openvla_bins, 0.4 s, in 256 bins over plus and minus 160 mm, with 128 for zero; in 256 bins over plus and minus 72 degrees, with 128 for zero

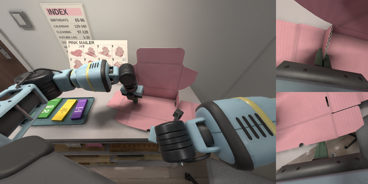R 107 195 391, 14 43 89, 94 21 -25, 0. L -14 52 551, 15 61 78, 95 13 -29, 2. Base. Camera 426, 0 -74 -67

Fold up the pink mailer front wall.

132 107 127 136 130 126 1 129 133 132 131 121 136 0 128 128 128
